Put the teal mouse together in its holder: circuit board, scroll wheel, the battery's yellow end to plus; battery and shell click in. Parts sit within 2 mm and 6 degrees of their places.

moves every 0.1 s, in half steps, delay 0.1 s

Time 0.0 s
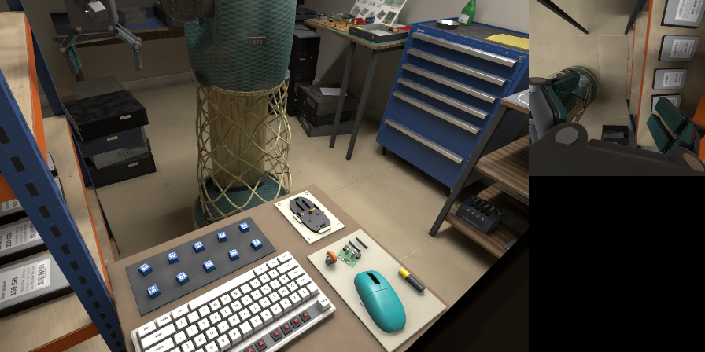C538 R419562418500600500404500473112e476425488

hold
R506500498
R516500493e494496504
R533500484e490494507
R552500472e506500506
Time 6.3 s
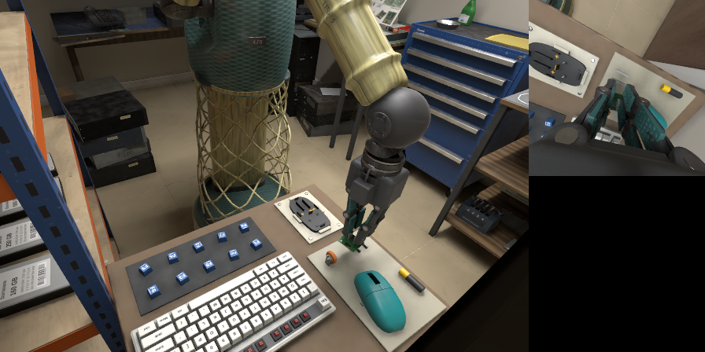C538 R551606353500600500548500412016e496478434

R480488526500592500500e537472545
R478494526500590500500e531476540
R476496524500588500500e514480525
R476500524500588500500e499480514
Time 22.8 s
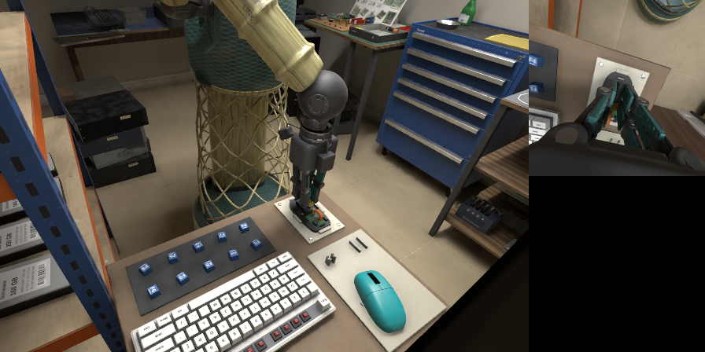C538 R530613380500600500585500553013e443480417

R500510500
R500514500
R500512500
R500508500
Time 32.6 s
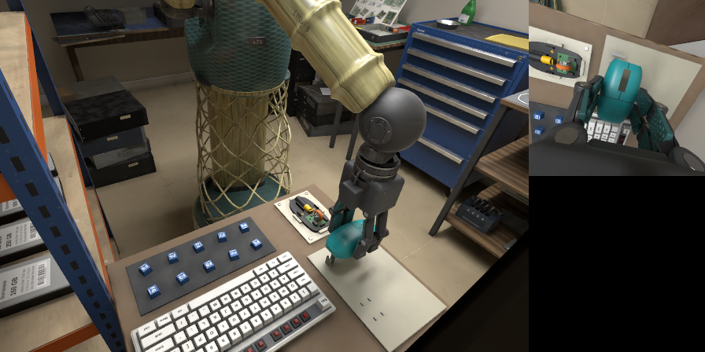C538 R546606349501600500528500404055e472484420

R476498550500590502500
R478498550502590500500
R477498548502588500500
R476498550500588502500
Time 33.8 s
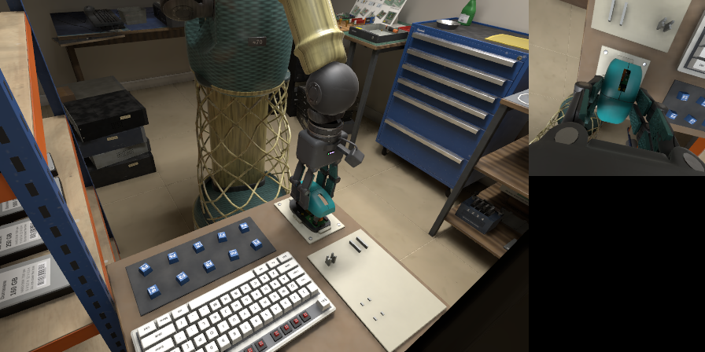C538 R533609376500600500415500447055e486462442

hold
hold
R500500500
hold
R498508502
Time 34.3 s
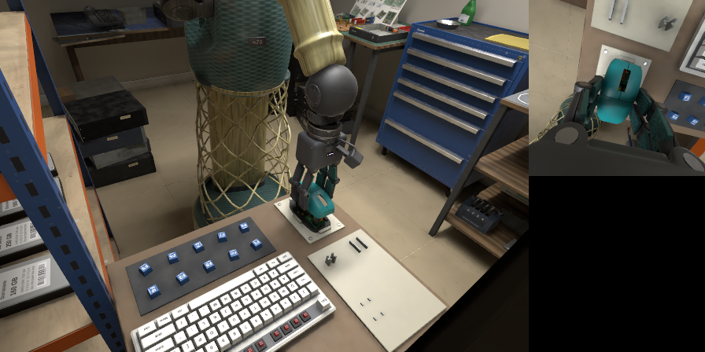C538 R533609377500600500415500448055e486462442

R496518502
R496528502
R500532500
R500526500
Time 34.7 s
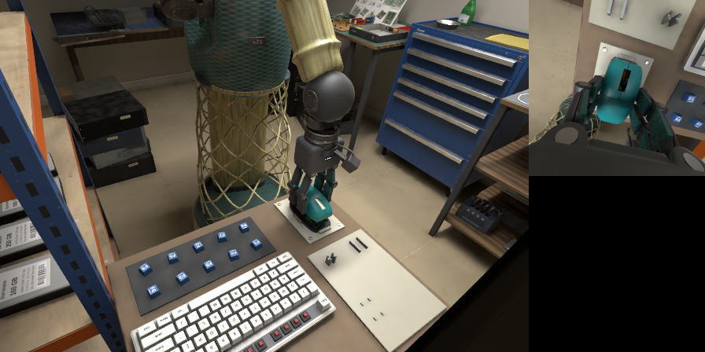C538 R532614377500600500415501448055e487465440

R500518500
R500512502
R500508502
R500504500
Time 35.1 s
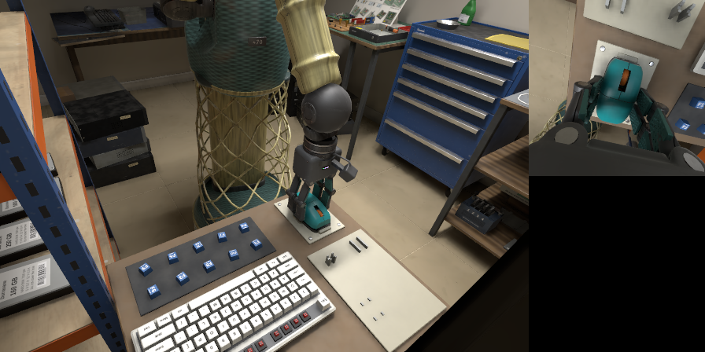C538 R532618377501600500415500448056e488467439

hold
hold
R500500502500498502510
hold
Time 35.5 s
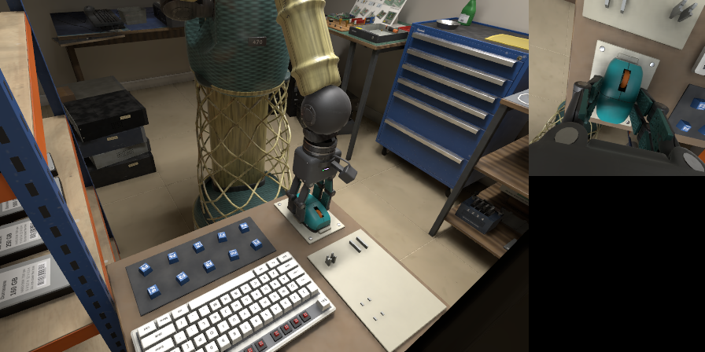C538 R532618377500600500415500447058e489467439

R500500502500500500500
hold
R500498500
R500484500
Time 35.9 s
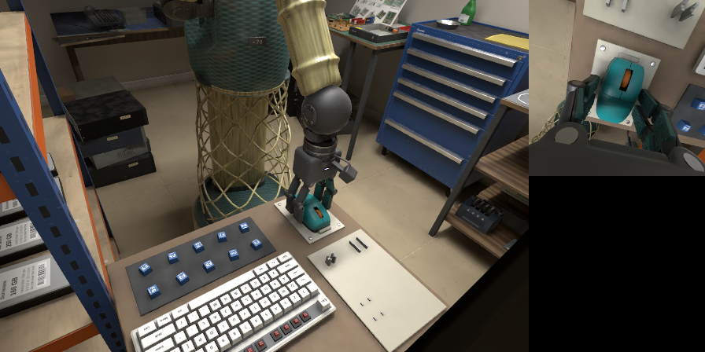C538 R532618377500600500415500447066e489467439

R500470500
R500464500
R500468500
R500482500
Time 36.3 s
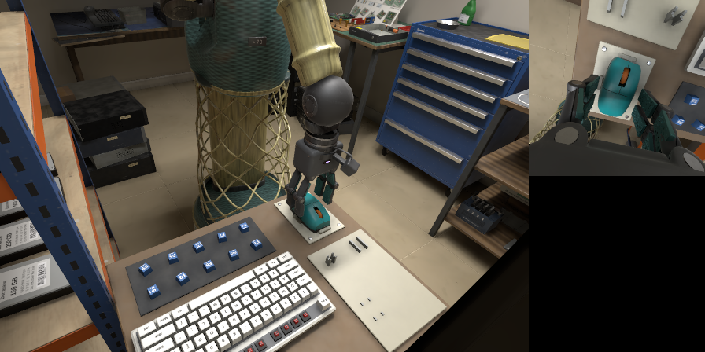C538 R532612377500600500415500447066e487463441

hold
hold
R500500500500500500460
R500498500500500500460
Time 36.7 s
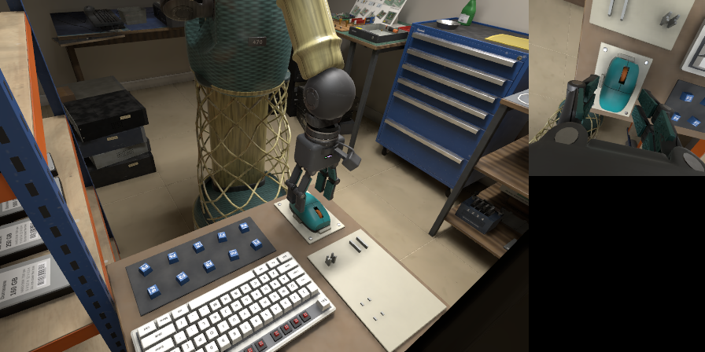C538 R532611377500600500415500447062e487462441

R500498500500500500460
R500500500500500500479
hold
hold
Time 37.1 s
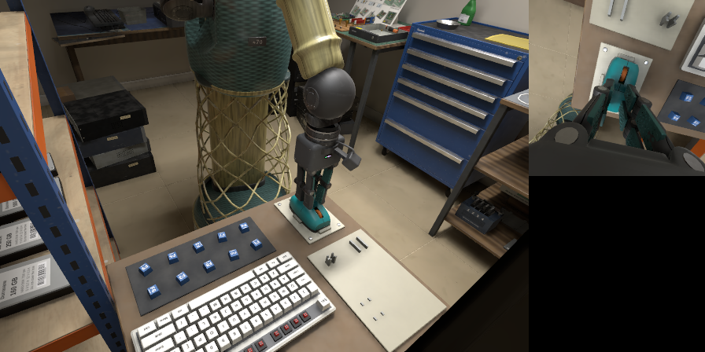C538 R532611377500600500415500447020e487462441

hold
R500506502
R500514502
R502520500
R500526500
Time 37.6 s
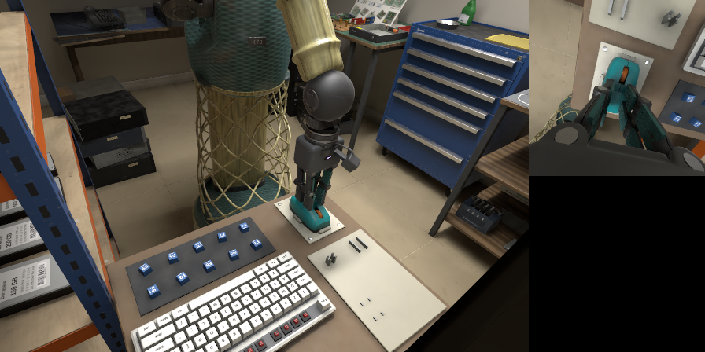C538 R532612377500600500415500447020e487463441

R500530500
R500532500
hold
hold
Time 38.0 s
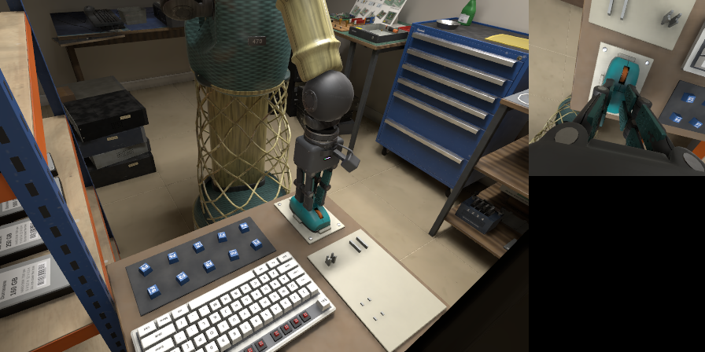C538 R532612377501600499415500447020e487463441

hold
hold
hold
hold
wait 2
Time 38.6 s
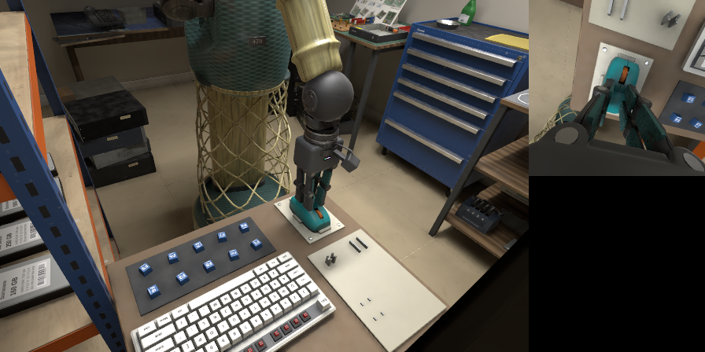C538 R532612377501600499415500447020e487463441

hold
R500520500
R500506500502500502540
R500478500502500502540
R500444502502500500540
R495412510500500500535
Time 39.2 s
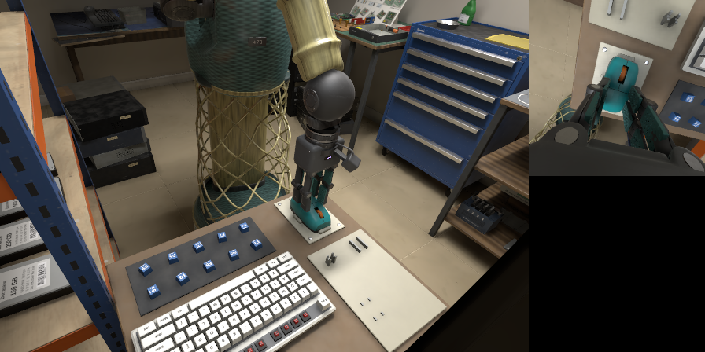C538 R532607377500600500415500447065e486460443

R487402521e465436543
R484414527e463440543
R482432529
R486456525
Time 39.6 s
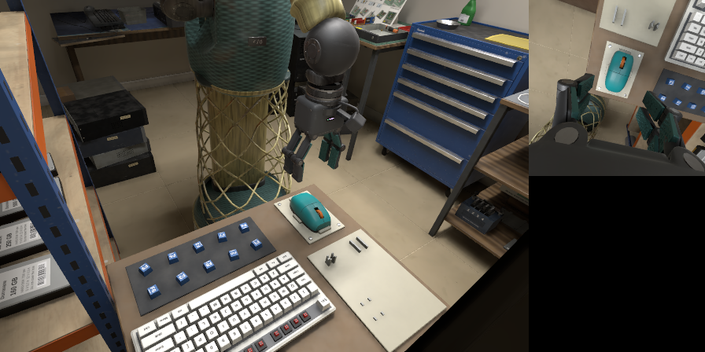C538 R529589381500600500415500447080e479447453

R491474517
R496490506
hold
hold
